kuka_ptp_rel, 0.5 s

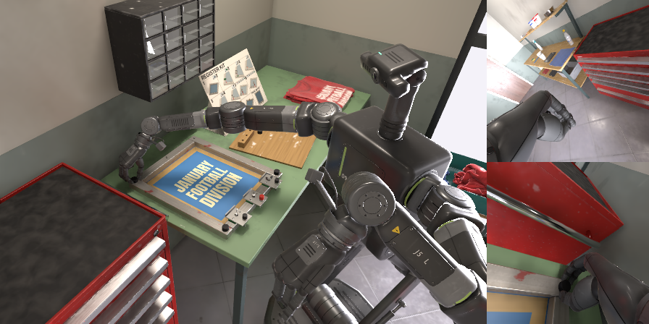R joints 72 52 -71 25 109 -52 -47, 585 -595 43, 0 0 -100, 99 14 0, 16, tips 14 30 125, 24 61 125, 6 61 125, -10 43 56, -22 42 51. L joints 105 48 -62 98 75 -100 44, 504 248 401, 0 0 -100, -100 0 0, 0, tips 13 -49 121, 21 -45 123, 5 -50 125, -12 -51 122, -28 -88 110. Torso joints 284. Base. Camera 780 520 975, -41 -67 -61, -87 49 5

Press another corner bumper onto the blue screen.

R: PTP_REL {A1 0.31, A2 1.17, A3 -0.29, A4 2.24, A5 -0.71, A6 -0.02, A7 1.60}
R: GRIP(1.0)
L: PTP_REL {A1 0.00, A2 0.16, A3 0.07, A4 0.21, A5 0.08, A6 -0.03, A7 0.06}
L: GRIP(0.6)
